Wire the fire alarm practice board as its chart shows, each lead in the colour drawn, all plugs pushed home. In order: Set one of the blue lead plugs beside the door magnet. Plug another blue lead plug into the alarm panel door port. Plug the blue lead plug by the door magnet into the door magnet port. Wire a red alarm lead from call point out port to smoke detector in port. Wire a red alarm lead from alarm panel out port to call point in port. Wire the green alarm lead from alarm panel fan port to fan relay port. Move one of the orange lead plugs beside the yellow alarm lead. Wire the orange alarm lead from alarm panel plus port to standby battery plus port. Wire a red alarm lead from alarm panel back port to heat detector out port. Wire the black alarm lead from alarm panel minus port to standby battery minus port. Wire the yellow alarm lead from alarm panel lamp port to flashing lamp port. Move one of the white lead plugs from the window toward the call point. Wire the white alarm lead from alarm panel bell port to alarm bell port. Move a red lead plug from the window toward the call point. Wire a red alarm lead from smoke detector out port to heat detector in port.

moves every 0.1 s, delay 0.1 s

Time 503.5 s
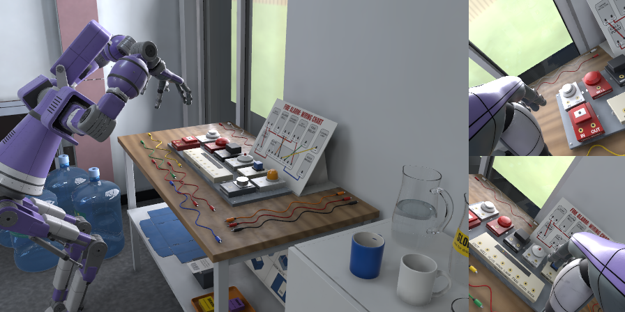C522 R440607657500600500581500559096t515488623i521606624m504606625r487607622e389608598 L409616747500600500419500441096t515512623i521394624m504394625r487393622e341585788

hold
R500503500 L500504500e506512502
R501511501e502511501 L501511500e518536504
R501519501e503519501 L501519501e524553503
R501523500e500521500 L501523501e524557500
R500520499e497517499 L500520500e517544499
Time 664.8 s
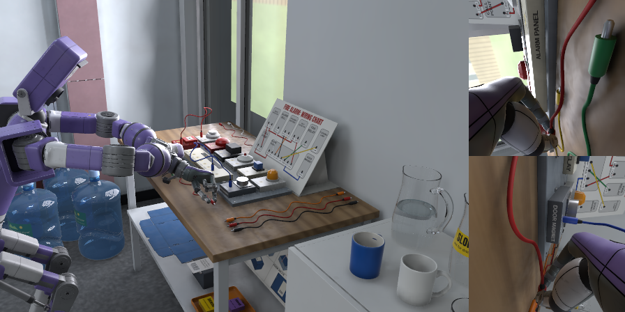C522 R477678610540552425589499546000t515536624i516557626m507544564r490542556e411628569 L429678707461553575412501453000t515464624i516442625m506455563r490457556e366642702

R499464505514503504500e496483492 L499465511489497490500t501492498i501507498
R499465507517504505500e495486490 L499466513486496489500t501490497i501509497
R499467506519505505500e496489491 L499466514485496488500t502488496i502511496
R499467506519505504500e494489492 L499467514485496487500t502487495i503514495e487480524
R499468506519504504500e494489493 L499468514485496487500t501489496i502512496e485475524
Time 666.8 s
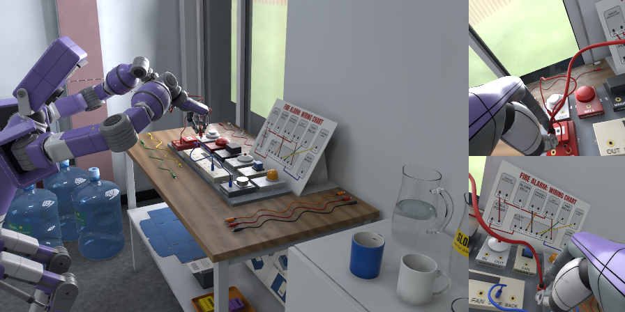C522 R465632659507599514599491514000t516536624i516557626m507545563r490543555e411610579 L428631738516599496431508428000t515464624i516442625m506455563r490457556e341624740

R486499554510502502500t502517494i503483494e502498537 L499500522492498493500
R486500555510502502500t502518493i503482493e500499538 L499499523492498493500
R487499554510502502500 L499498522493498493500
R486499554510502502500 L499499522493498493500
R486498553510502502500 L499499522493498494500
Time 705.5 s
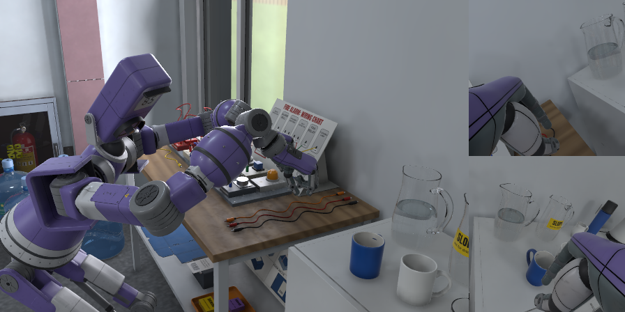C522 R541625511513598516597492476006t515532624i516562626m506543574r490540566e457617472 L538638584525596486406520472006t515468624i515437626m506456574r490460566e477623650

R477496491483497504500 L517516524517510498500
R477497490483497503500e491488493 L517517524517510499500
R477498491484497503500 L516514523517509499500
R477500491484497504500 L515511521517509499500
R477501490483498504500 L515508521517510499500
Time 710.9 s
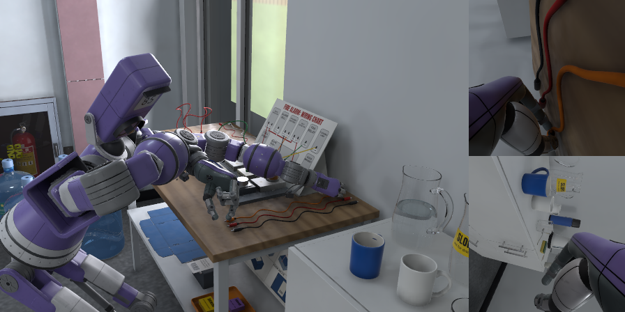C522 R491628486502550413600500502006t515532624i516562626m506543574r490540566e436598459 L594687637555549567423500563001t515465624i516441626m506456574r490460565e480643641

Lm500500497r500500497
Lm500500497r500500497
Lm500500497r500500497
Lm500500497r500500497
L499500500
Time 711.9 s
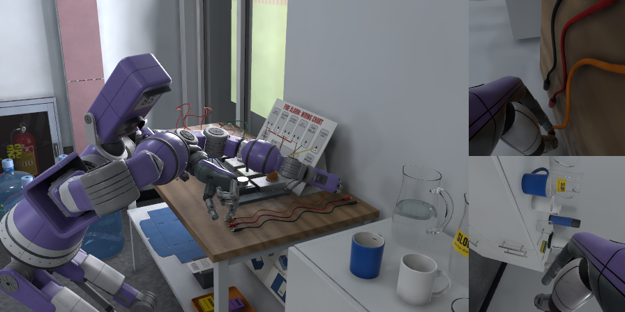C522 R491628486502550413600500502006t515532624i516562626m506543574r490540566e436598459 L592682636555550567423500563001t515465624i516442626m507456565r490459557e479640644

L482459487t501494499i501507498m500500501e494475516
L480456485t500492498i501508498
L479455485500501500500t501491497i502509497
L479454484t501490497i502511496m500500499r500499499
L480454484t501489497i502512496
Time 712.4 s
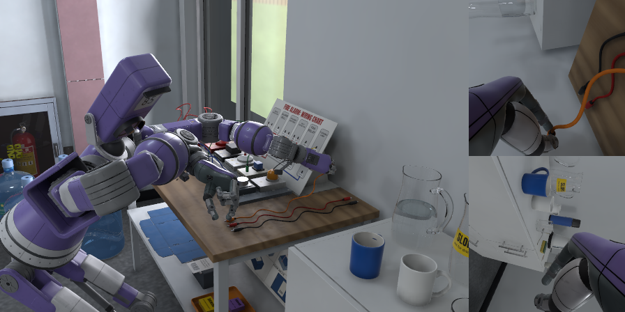C522 R491628486502550413600500502006t515532624i516562626m506543574r490540566e436598459 L581658628557549566424500565001t515465624i516442626m507456565r490458558e475629653

L480455484500500501500t501488496i502513495m500499498r500499498e496477503
L478457483500501501500i502512496e495476504
L475462482
L472469479500502500500
L468477476500503500500
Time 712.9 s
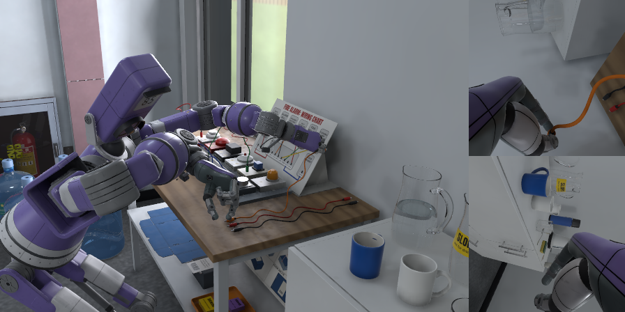C522 R491628486502550413600500502006t515532624i516562626m506543574r490540566e436598459 L569636619558549565425500566001t515465624i516442626m507455563r490457556e472618656

L463483474500504501500
L459488471500505501500
L459491470500506500500
L459493470500506500500e497490500
L459493470499505501500
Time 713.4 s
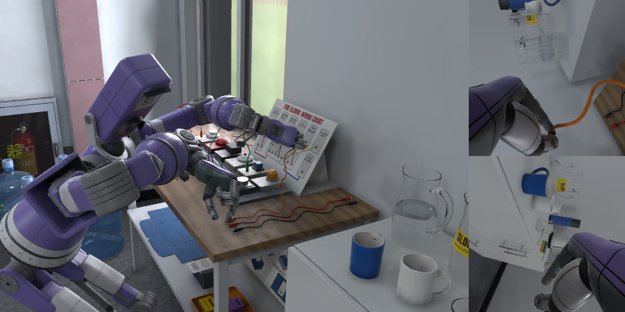C522 R491628486502550413600500502006t515532624i516562626m506543574r490540566e436599459 L548628604564549560432500573001t515464624i516442626m507455563r490457556e469614659

L458493470499505501500
L460493471500506501500
L465494474500505501500
L473495480500503501500
L481496486500502501500e501490494
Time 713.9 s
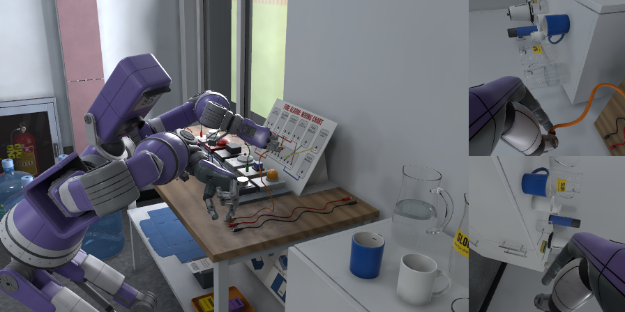C522 R491628486502550413600500502006t515532624i516562626m506543574r490540566e436598459 L528625589569550553439500579001t515464624i516442626m507455563r490457556e469609656

L489498492t501490497i501511496
L496499497500501500500t501494498i501508497
Lt501495499i501506498m500501501r500501502
Lm500501502
L500500500m500501503r500501502
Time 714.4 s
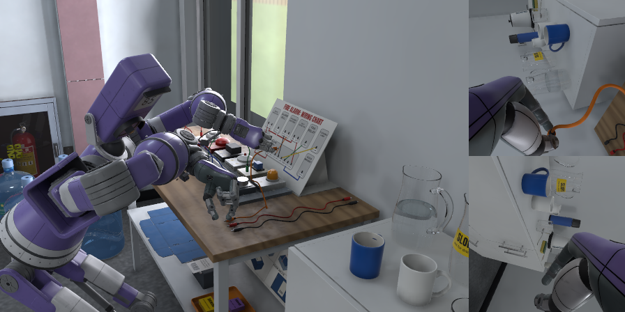C522 R491628486502550413600500502006t515532624i516562626m506543574r490540566e436599459 L524624586570550552441499581002t516465624i516442626m507455564r490457557e470606654

Lr500501502
hold
B498501503
B495501512
B490501526
B485502539
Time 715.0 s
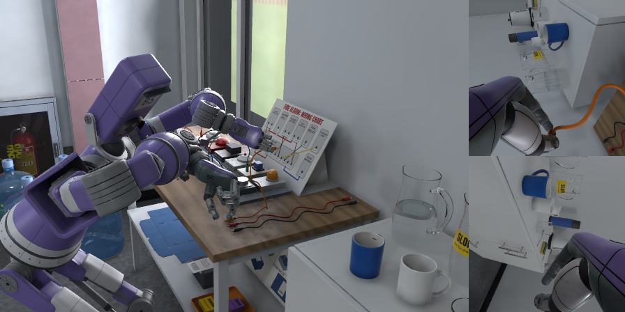C522 R491629488503550414600500504006t515532624i516562626m506543574r490540566e437599460 L523624588569550553440499580001t516465625i516442626m507456566r490458559e468606656

B480503550
B476503560
B473502568
B471502573
B470503576
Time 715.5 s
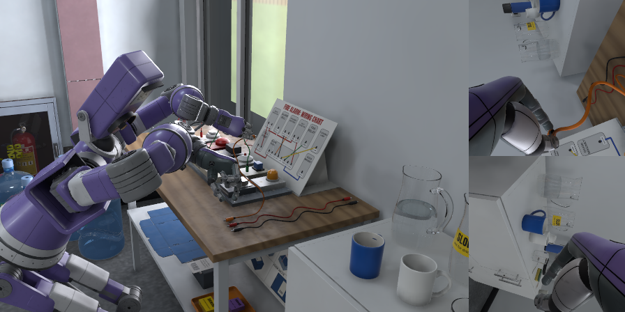C522 R494628514520550416597500523006t515532624i516562626m506543574r490540566e446598476 L506624618558550565425499567001t516465625i516442626m507456566r490458559e438606674

B470503576
B471503573
B473503568
B476502561
B480502552
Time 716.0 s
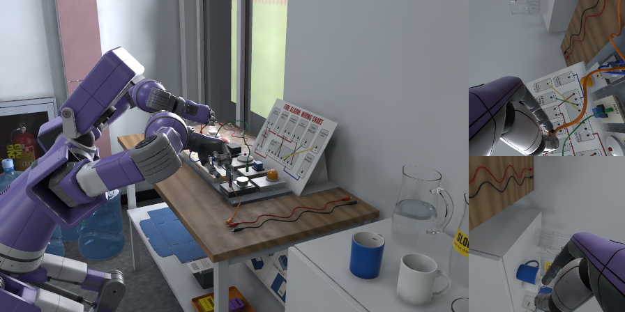C522 R488628550542550424587500549006t515532624i516562626m506543574r490540566e453598501 L472624654538550578410500544001t516465625i516442626m507456566r490458559e392606689

B484502541
B489502528
B494501514
hold
hold
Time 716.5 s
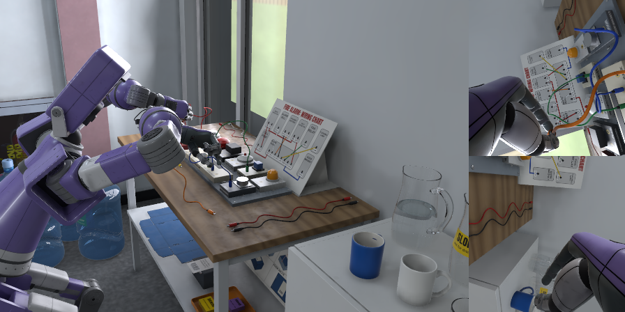C522 R482628567552550431580500560006t515532624i516562626m506543574r490540566e454598513 L452624668527550582405500532001t516465625i516442626m507456566r490458559e368606692

hold
hold
hold
hold
hold
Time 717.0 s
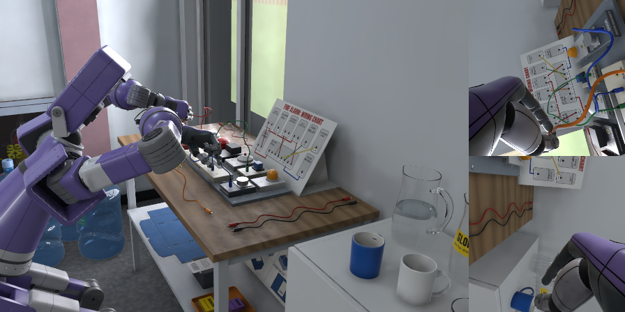C522 R483628567552550431580500560006t515532624i516562626m506543574r490540566e454599513 L452624667527550582405499531001t516465625i516442626m507456566r490458559e368606692

hold
R499504504 L498503503500498500500
R498508509 L495507507500494500500
R496515516e505498517 L491514512499490500500
R495521522500499500500e505497525 L488519517499486500500
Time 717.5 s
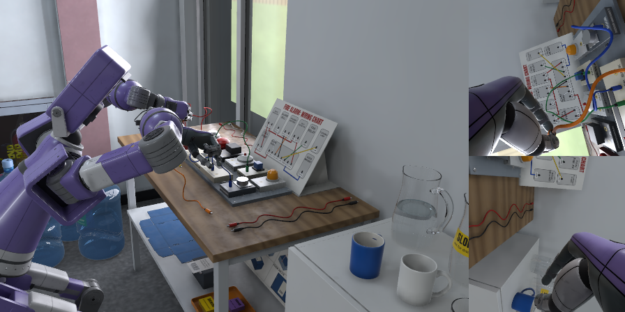C522 R482630568552550431580500560006t515532624i516562626m506543574r490540566e454599515 L451625668525550583404499529001t516465625i516442626m507456566r490458559e368607692

R494525526e506499532 L485522521499483500500
R493528529500499500500e507502536 L483525523499480500500m500500501
R493529530500499500500e507506538 L482526524499480500500t500493497
R493530530500498500500e505508538 L483526524499480500500
R492529529e501504538 L483527524499480500500t499494498
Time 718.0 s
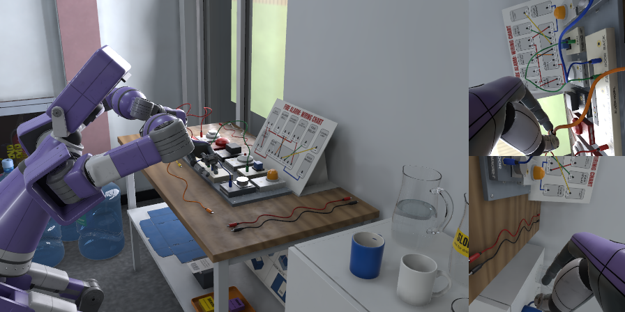C522 R479643582553550431579500561006t515532624i516562626m506543574r490540566e458599532 L442637680497552586400500497001t516465624i516442626m507456567r490458559e368611693

R493527527e498501536 L483529524499481500500t500493498i501507498m500500499
R494524523500499500500e495497532 L484532523499481500500t500494499
R495524521e495499529 L484535523499481500500
R496522519501498500500e497506525 L484537523499482500500i500506498
R496522518 L484539523499482500500m500500501
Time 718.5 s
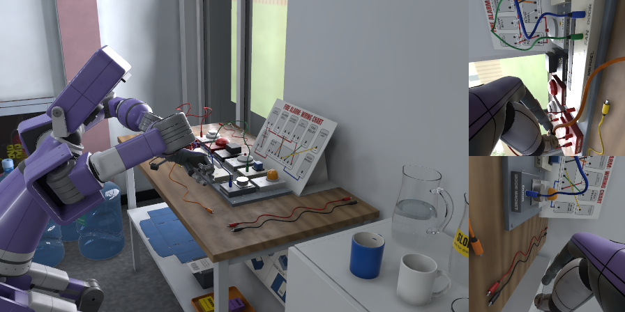C522 R476656595554549432578500562006t515532624i516562626m506543574r490540566e456600551 L433652691470554579406500465001t515465624i516442626m507456566r490458559e369619695

R496523515 L486539520499484500500e500517502
R497525512500499500500 L489538516500488500500e501514501
R498527508 L492537511500492500500e502515500
R498527505500499500500 L496534506500495500500e502516500
R499523502 L498530503e503514499
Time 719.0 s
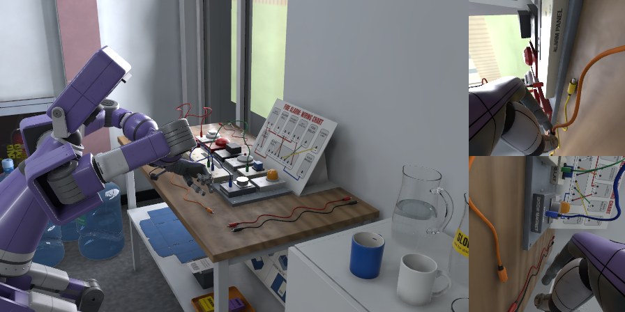C522 R474671604555550433577500564006t515532624i516562626m506543574r490540566e456608561 L424674702449554566421500439001t515465624i516442626m507456567r490458559e369628695

R500516501 L499524501
R500509500 L500516499
R500505499 L500508499
L500503500
R500500500 L500501500
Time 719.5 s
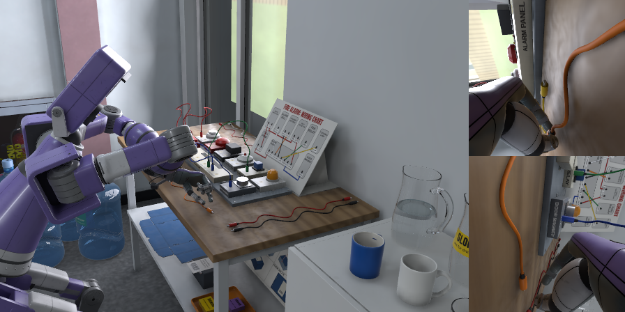C522 R474679604556550434577500564006t515532624i516562626m506543574r490540566e457613564 L424685702447554565422499438001t515465624i516442626m507456567r490458559e371634695

hold
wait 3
L501500500
R501500499
L501500499
hold
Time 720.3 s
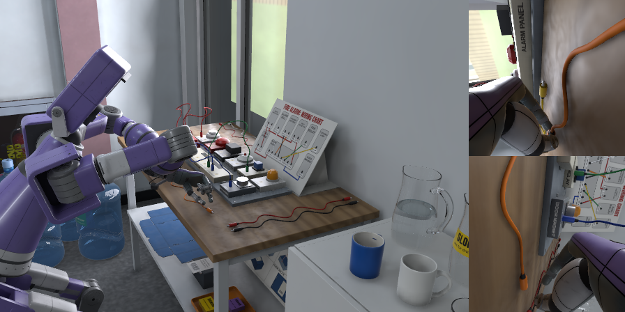C522 R474679604556550434577500564006t515532624i516562626m506543574r490540566e457613564 L424686702448554565422499438001t515465624i516442626m507456567r490458559e371634695

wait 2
Lt500497499i500503499
Lt499500500i500501500
Lt500501500i500499500
Lt500502500i500499500
Lt501502500i500498500
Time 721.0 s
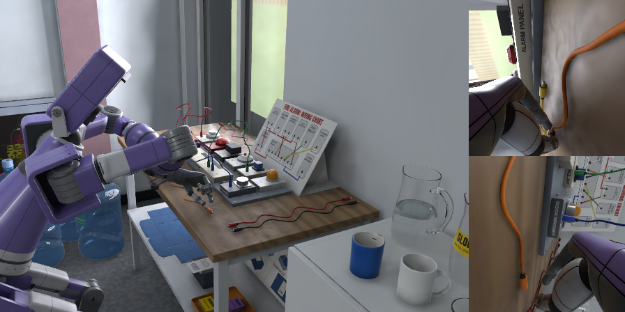C522 R474679604556550434577500564006t515532624i516562626m506543574r490540566e457613564 L424686702448554565422499438003t515466624i515440626m507456567r490458559e371634695

Lt500503500i499496500
Lt500501500i500497499m500501503r500501503
Li500499499m500501505r500501505
Lm499500505r500501505
Lm499500502
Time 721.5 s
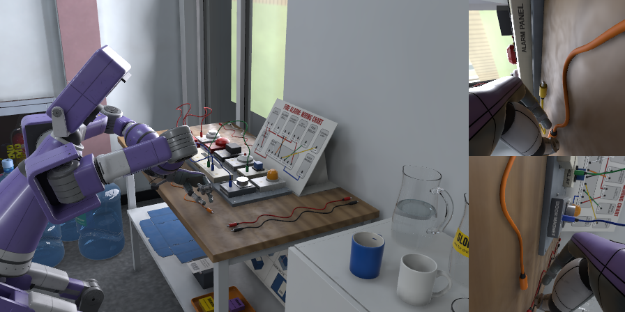C522 R474679604556550434577500564006t515532624i516562626m506543574r490540566e457613564 L424686702448554565422499438006t515468624i515438625m507456569r490459561e371634695

L500499500m500500502r500500502
hold
L500495500
L500490499
L500485499500502500500
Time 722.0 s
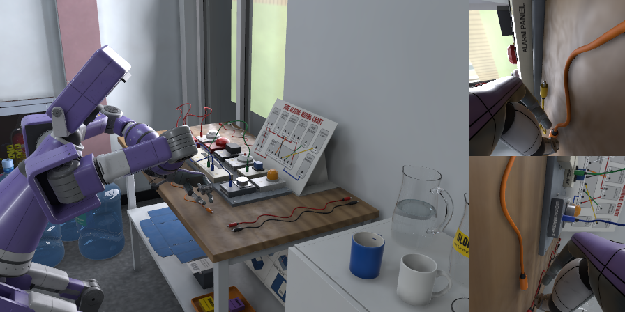C522 R474679604556550434577500564006t515532624i516562626m506543574r490540566e457613564 L424685702448554565422499438006t515468624i516438625m507457574r490460566e371634695

L500482500501505500500
L499485500502509500500
L497490501502513501500
L496497501502514501500e482494505
L497501501502514501500e483496504
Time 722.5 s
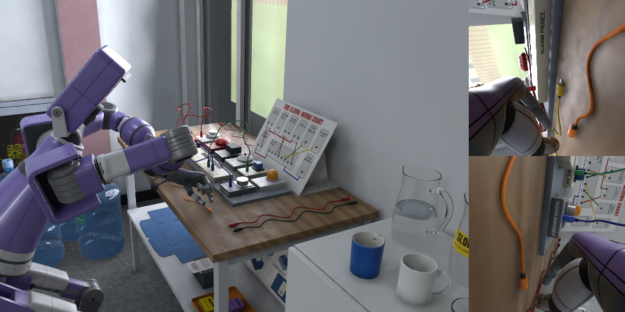C522 R474679604556550434577500564006t515532624i516562626m506543574r490540566e457613564 L424677702456553573414500448006t515468624i516438625m507457574r490460566e365630697

L498504500502512501500
L498504500501508501500
L499503500501504500500
hold
L500501500500500500500
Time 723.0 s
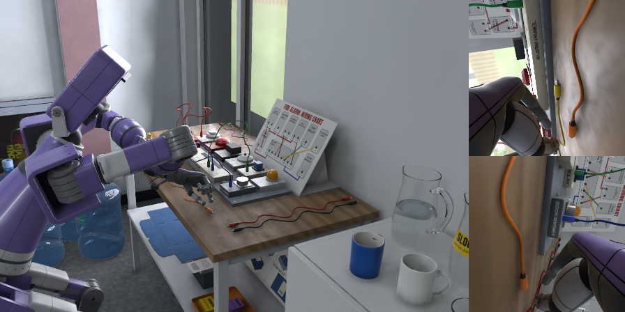C522 R474679604556550434577500564006t515532624i516562626m506543574r490540566e457613564 L423678703469550581406500465006t515468624i516438625m507457574r490460566e359629698

hold
hold
R500503501 L500503500
R501507502 L500507500500499500500
R501512503500501501500 L501512500500498500500
R501516503 L501515500500498500500
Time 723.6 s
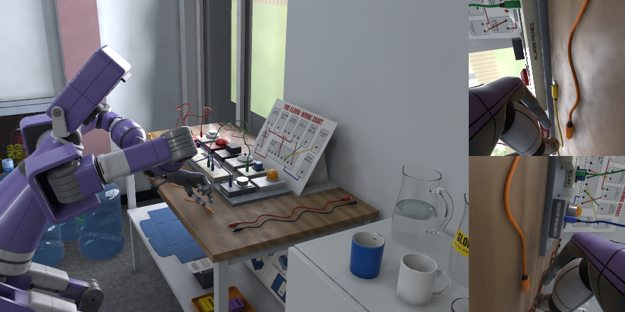C522 R474680604556550434577500564006t515532624i516562626m506543574r490540566e457614564 L423680703469550581407500464006t515468624i516438625m507457574r490460566e359630698

R501515502 L500515500500498500500
R501511501 L500512500
R500508501 L500507500
R500505501 L500504500
R500502500 L500502500
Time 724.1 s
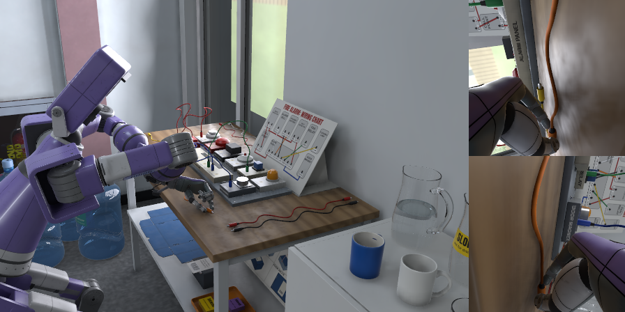C522 R474687605555550433577500563006t515532624i516562626m506543574r490540566e457619566 L423686703467550580408500462006t515468624i516438625m507457574r490460566e362634698

hold
Lt500501500
Ri500500499
Rt500502501i500496500 Lt500497500i500502500
Rt500504500i500495500 Lt500495500i500504500
Rt500505500
Rt500506500i501492500 Lt501495500i501505500
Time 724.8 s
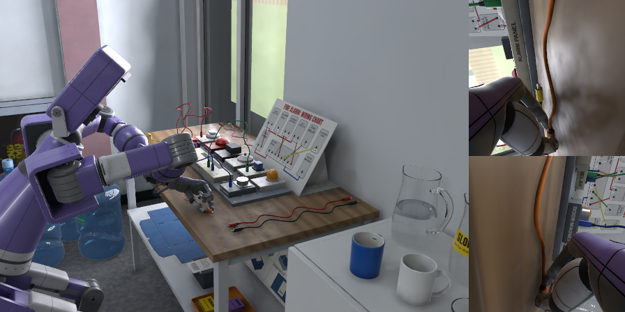C522 R474687605555550433577500564004t515533625i515561626m506543574r490540566e457620566 L423687703467550580408500462004t514466624i515438626m507457574r490460566e362634698

Rt500501500 Lt501495500i501506500
Rt501503499i501494498 Lt501498499i501504499
Rt502508497i502491496m500500498r500500498 Lt501494497i501508497m500500499r500500498
Rt502514495i502489494m500500497r500500497 Lt501489496i502512495m500500497r500500497
Rm500500497r500500497 Lr500500497
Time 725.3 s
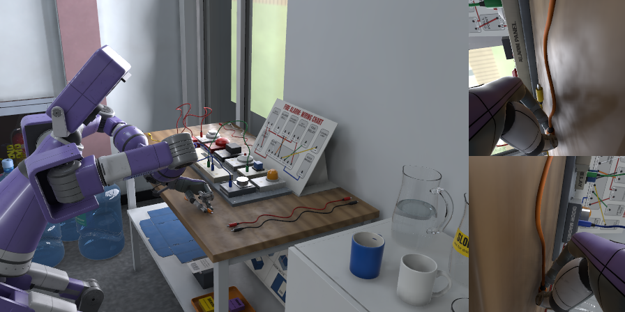C522 R474687605555550433577500564001t514534625i516557627m506543573r490540566e457619566 L423687703467550580408500462000t515464624i516441626m507457574r490460565e362634698

Rt502514496i503485495m500500497r500500497 Lm500500497r500500497
Rt501512497m500500497r500500497 Lm500500497r500500497
Rm500500497r500500497 Lm500500497r500500497
Lm500500497r500499497
R500501500t502515495i502484494m500500497r500501497 L500500500t502488496i502513496m500500497r500499497
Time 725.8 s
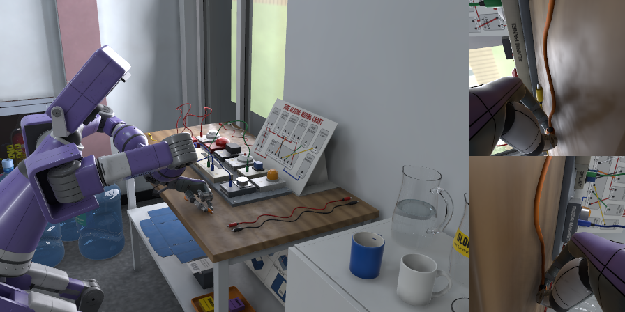C522 R474687605555550433577500564000t515536625i516558626m506543568r490540560e457619566 L423687703467550580408500462000t515463624i516441625m507456569r490460560e362634698

R500493500t502516495i502483494m500500497 L500493500t502487495m500500497e500494500
R500483500t502516494m500500497r500501498e499486497 L500483500i503514495m500500497r500499498e499489500
R500470501503501500500t502512496i502487496m500501497r500501498e498478493 L501469499498500499500t501491497i502510496m500500497e494485501
R500461504506502501500t501508498i501491497e499476488 L502461498495500497500t501495499i501506498m500499498r500499499e489483502
R502459507510505503500m500501500r500501500e499477485 L504459497491500496500m500499500r500499500e487482501
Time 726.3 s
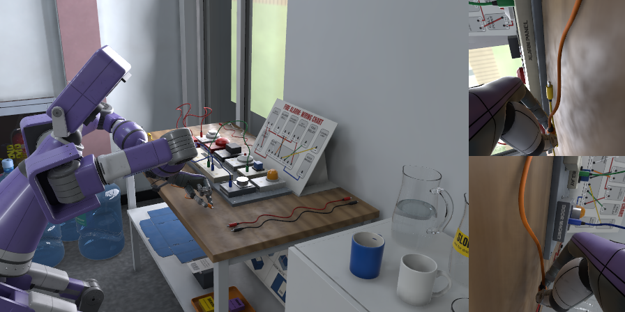C522 R474680606555551434577499563000t515536625i516557626m507544564r490542557e457614565 L423680702467551580408500462000t515463624i517442625m507456564r490458556e360630698

R504462509514507504500t502509497e497475487 L505462497487500495500t501492498i501507498e484484503
R504463511517508504500e495474488 L506463497484500493500t501490497i501509497e484485502
R504463512518508504500r500500501e496478487 L506464496483500493500t501492498i501508498e485486500
R503465511517507504500t501509497m500500501e498486487 L505465496484500493500t501491497i501509497m500500499
R504464511518508504500e498488488 L506464497483499493500t501493498i501508498
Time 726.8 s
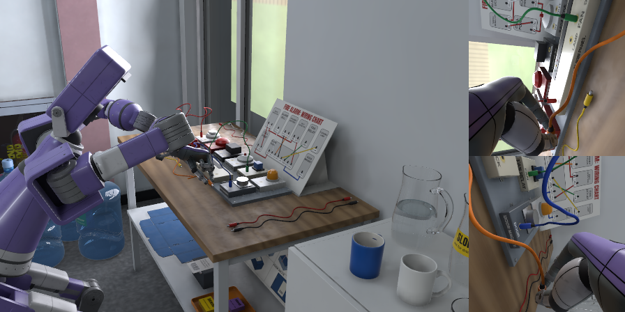C522 R475660611543570444585490552001t516536625i516557626m507545564r490543557e455602558 L426660700474571565408501462000t515463624i516441626m507455564r490457556e352621699

R504464511518508504500e498489489 L506464497483499493500t501495498i501507498m499500500
R504465510518508504500e498490490 L505465497484500493500
R504465510518508504500 L505464497483500493500m500500502r500501501
R503466510517508504500 L505466497483500493500t501494498
R504465510518508503500 L506465497484500493500
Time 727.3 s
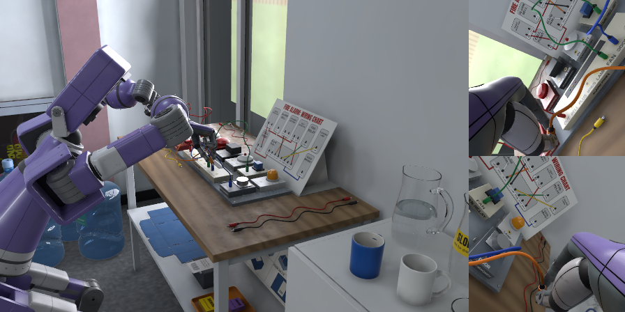C522 R477642618530589465592482534001t516535625i516557626m507545565r490543557e454596552 L429642697484590539408500461000t515464624i516441626m506455564r490457557e348616698

R504466511518508503500 L506466497484500493500
R504469514518507504500 L508469496484500493500
R504474518517507504500 L510475494484500493500
R507483527517508504500 L514483490483500493500e506494498
R509491536518508504500t500510497i502490497 L519491486483500493500
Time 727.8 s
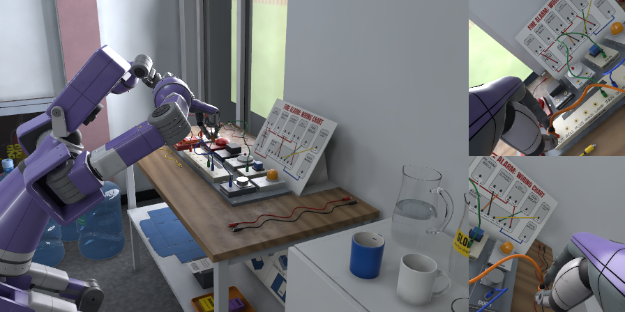C522 R479625626520598492597481514001t516535625i516557626m507545565r490543557e453593551 L434625694496599510408500461000t515464624i516441626m507455565r490458557e349612698

R509497540518507504500t500511497i502489496m500500499 L521496484484500493500
R509497540518508503500t500513496i502487495r500500499 L522498483484500493500
R509498540518508503500t501514496i502486495 L521497484484500493500
R509497541518507503500t502516495i503485495m500500499 L521498484484500493500
R509498541518507503500t502517494i503484494 L521498484484499493500
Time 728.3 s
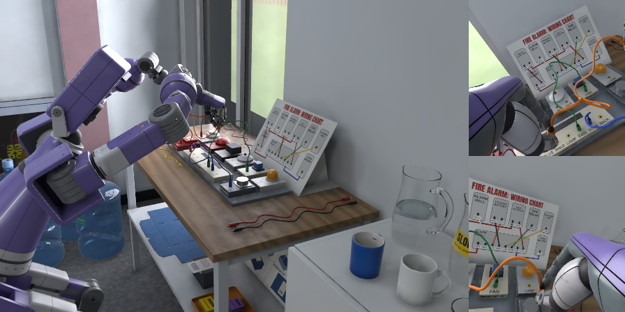C522 R483622648513597522599488494000t515536625i516557626m507545564r490543557e451598565 L445622684509597479408500461000t515464624i516441626m507455565r490458557e354612697

R508498540518508503500i503483494m500500499r500501499 L521498484484499493500
R507499533515507503500e488505523 L517499486486500494500
R505499524511504502500e490501516 L512500490490500496500e504503501
R502499513506502500500e494499507 L506499495495500498500
hold
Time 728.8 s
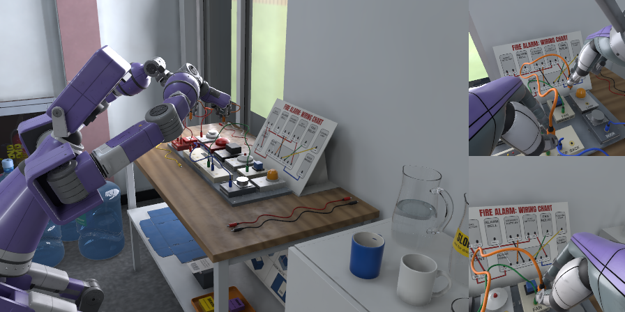C522 R487620667511588546598498480000t515537624i517557627m507545563r490543556e445601578 L455621676518588455408499461000t515464624i516441626m507455565r490458557e358616697

Rt501511496i501487495
Rt501507498i500490497 L500500500r500500501
Rt501508498m500500501r500499501
Ri501491497
Rr500499502
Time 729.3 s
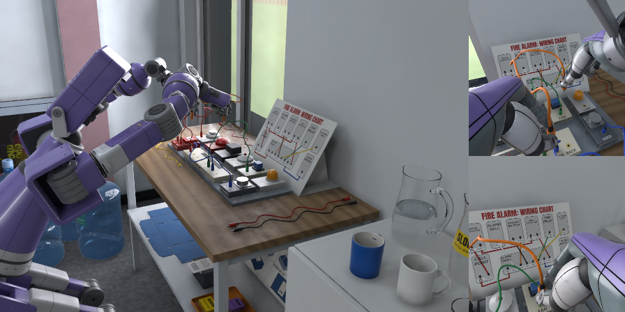C522 R487620668512587548598498479001t515535625i516557626m507545563r490543556e444601578 L456621675519587454408499461000t515464624i516441626m507455565r490458558e359616697

hold
B503499503
B513498514
B529496531
Rm500499501 B544495548
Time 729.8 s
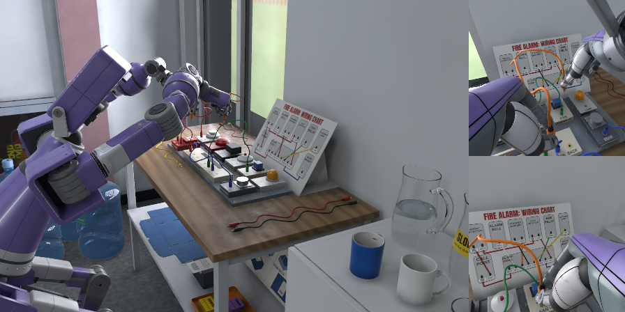C522 R487620669512587548598498480001t515535625i516557626m507545564r490542558e446601580 L456621676519587454408500460000t515464624i516441626m507455565r490458558e359616698

B552494556
B553494558
B545495550
B533496537
B517498519
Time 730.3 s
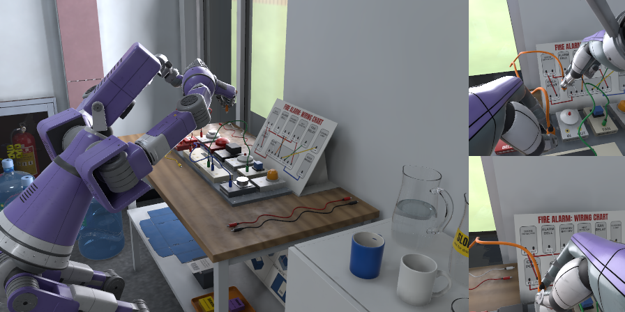C522 R489621707502587549600498500000t515536625i516557626m507544565r490542558e465601610 L457621707528587459418499443000t515464624i516441626m507455565r490458558e357616708

hold
hold
hold
hold
R502501501
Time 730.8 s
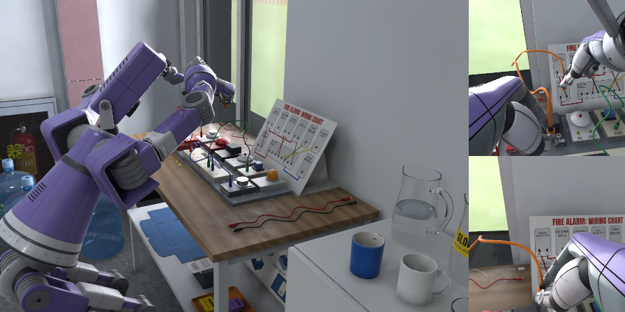C522 R488620712501587550600498503000t515536625i516557626m507544565r490542558e468601615 L456620711529587460420500440000t515464624i516441626m507455565r490458558e356616710

hold
hold
hold
R500511500 L500511500
R500524500t502511497i502490497 L499524500t500493498i501508497r500500499
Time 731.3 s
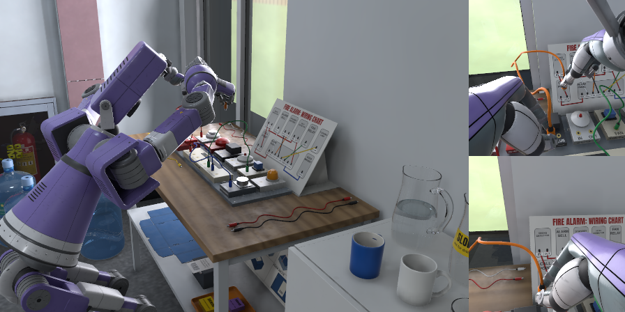C522 R488620712501587550600498503000t515536625i516557626m507544565r490542558e468601615 L456621712529587460420499440000t515464624i516441626m507455565r490458558e356616710

R500538501m500501499r500500499 L499538501t500492498i501509497m500500499
R499547501 L499547501r500499499
R499551501i502489496r500501499e512522498 L499551502r500499499
R499552501m500500499e509522500 L499552501m500500499
R499549501500500501500e506523500 L499549500e490516500
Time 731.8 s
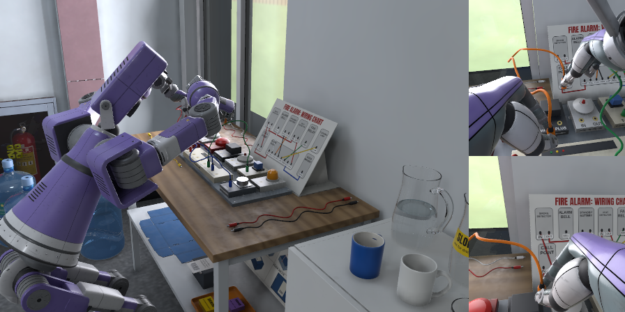C522 R488641713501587549600498503000t516536625i516558626m507545564r490543557e474610614 L455641712529587460420499440000t515464624i516442625m507455564r490457557e351625711

R500547500e507523499 L499547501e490513499
R500534500i501489497r500500499e504517500 L500534500t501491497r500500499
R499525500e502512500 L499524500t501492498
R499512500 L499511500
L500503500
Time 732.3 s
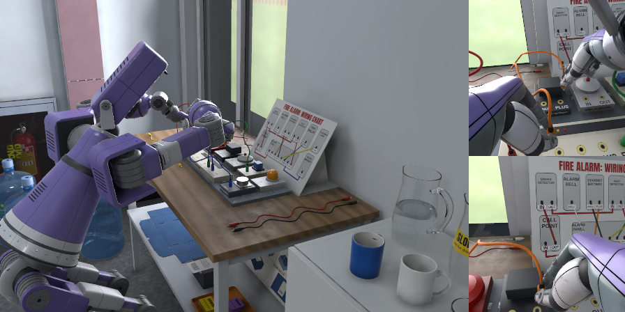C522 R488662713500587550600498503000t516536625i516558627m507545563r490543556e477620614 L455662712529587460420499440000t515464624i516442625m507455563r490457556e347631711

hold
hold
hold
hold
hold
